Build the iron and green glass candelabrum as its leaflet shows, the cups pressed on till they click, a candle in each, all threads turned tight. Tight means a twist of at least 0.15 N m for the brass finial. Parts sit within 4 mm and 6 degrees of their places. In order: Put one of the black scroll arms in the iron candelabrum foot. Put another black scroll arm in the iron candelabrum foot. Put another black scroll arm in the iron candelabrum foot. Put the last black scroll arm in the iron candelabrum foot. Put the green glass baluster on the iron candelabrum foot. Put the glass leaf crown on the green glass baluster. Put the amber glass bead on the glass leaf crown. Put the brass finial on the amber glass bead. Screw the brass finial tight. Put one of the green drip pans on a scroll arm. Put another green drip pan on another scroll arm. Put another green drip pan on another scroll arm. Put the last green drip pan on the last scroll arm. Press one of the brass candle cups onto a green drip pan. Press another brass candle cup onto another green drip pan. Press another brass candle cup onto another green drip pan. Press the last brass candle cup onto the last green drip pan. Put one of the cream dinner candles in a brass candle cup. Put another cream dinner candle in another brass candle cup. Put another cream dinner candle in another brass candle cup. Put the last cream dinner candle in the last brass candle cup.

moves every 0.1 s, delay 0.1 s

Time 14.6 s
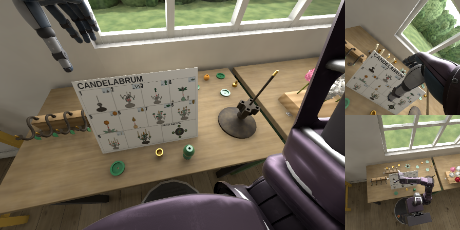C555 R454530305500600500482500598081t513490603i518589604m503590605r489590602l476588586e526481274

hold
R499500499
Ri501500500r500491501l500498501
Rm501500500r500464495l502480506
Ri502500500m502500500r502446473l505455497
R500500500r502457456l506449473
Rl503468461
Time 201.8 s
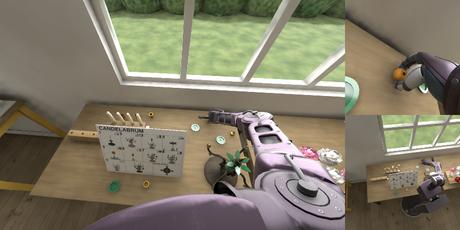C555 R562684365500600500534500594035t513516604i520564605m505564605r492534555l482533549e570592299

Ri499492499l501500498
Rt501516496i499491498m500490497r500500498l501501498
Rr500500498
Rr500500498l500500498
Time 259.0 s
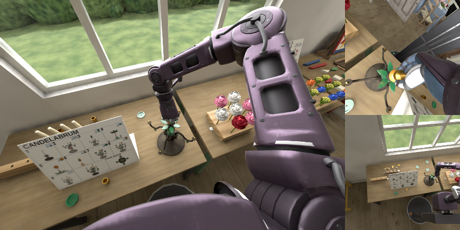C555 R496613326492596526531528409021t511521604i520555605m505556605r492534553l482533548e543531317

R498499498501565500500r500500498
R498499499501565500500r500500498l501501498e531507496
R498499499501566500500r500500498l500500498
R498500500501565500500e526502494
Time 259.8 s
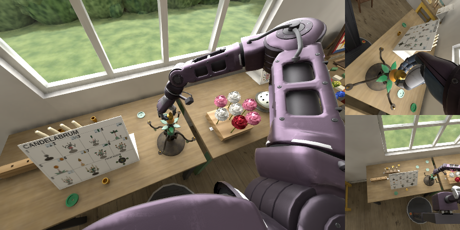C555 R496614326528596505406528481021t511522604i520556605m505556605r492534549l482533544e561534314

R500500499500557500500e514512498
R501500500501558500500e512517500
R501500500501561499500
R501500499501564499500r500501499l500501500
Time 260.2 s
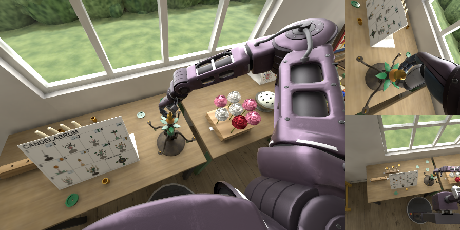C555 R496613326523596484419528551021t511522604i520556605m505556605r492535548l482534543e564535312

R501499499501565499500e486503506
R501499499501565499500e479499507
R501499498501565499500e470487506
R501499498501565499500e462477504
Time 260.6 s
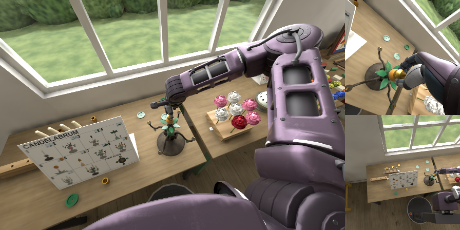C555 R496614326507596473475528593021t512522604i520556605m506556605r492536547l482535543e560537315

R501499498501565499500e458472501
R501499497500565499500e459473499
R501499497500565499500e465482498
R501499497500553499500e475488498
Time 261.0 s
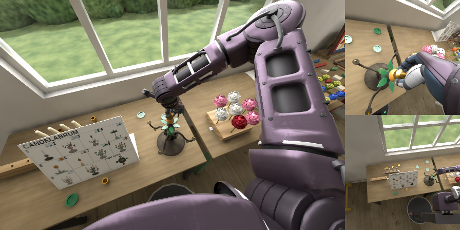C555 R496614326482596478561528574021t513522604i520556605m506556605r492536547l482535543e545528316

R500499498500529499500
R500499499500510500500t504518495i498490497m499492496
Rt504514496i498492498m499493497
hold
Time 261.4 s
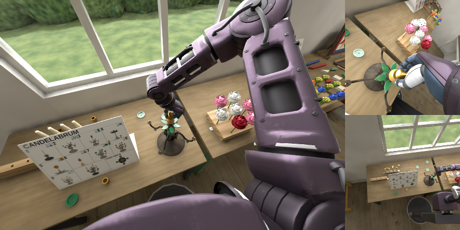C555 R496614326475596489589527537021t513522604i520556605m505556605r492536547l482535543e539525315

R500499499500499500500t503511497i499494498m500495498
R500499499500498500500t500504499i500498499m500499499
R500499499500496500500t499499500i500501500m500501500
R499499500500493500500t499497500i500503500m500504500
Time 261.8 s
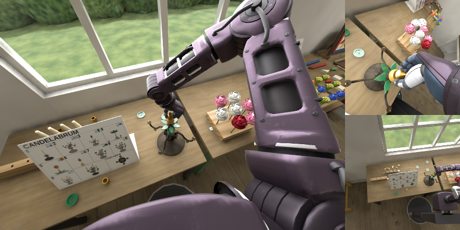C555 R496614326475596489588527538022t514521604i520556605m505555605r492536547l482535543e539525315

R499499500500487500500t499496500i500505501m500506501
R498499500500470500500i500504500m500504500
R498499500500451500500i500501500e512494497
R497500500499439500500i500500499m500501500r500500503l500499503e523502499
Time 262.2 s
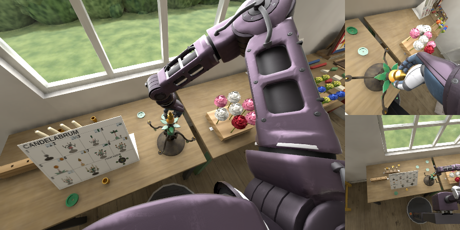C555 R496614326478596484579527554031t513517605i520561605m505560605r492536547l482535543e541525315

R497500499499436500500i500501500r500499503e534512500
R497500499499436500500t500501500i500501500r500498506l500498505e543525501
R497500499500435501500l500500503
R497500499500435501500r499500503e533516496
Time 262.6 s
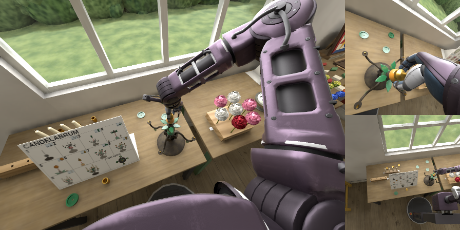C555 R496614326497596472514529595033t513516605i520562605m505561605r492535551l482534546e552528315

R496500498500435501500r500500502l500500501e527512495
R496500497500435500500r500500502l501499502
R497499497500436500500
R498499497500436500500m501500500
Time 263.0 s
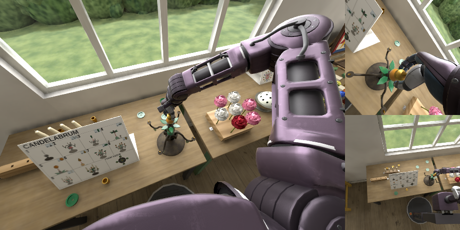C555 R496614326519596479438528573032t513517605i520562605m505561605r492534555l482533549e562533313

R498499497499437501500e507517501
R499500497499437501500
R500500497499436500500
R500500497500434500500
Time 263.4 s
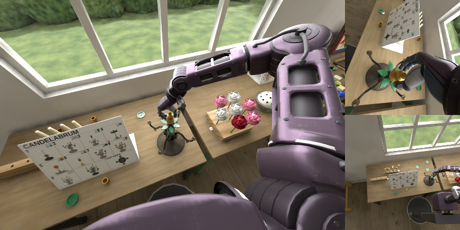C555 R496614326528596498404528503032t513517605i520562605m506561605r492534555l482533550e564538314

R499500496500435500500
R500500496500435500500e481509507
R501500497499435500500e476500507
R502499498499435500500e472488506
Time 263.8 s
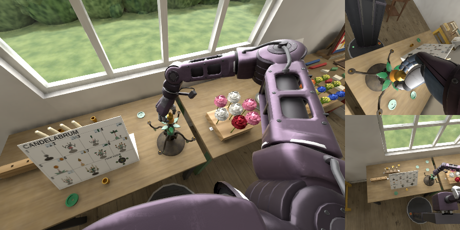C555 R496614326519596520435528429032t513517605i520562605m506561605r492534555l482533550e559544316

R502499498500436500500e468477504
R502499499500435500500e466473502
R502499499500435500500e467474500
R501499500499436500500e472474497
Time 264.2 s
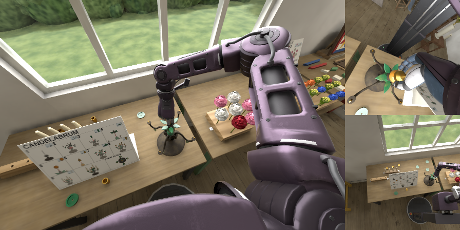C555 R496614325497596527511528405032t513517605i520562605m506561605r492534555l482533550e548538318

R501499500500438500500e478481497
R501500500500456500500
hold
hold
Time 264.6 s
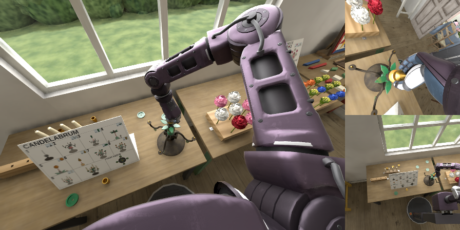C555 R496614326479596517575527439032t513517605i520562605m506561605r492534555l482533550e540531317

R499499499500500500500
hold
hold
R499500499500503500500t500506500i500496500m500495500
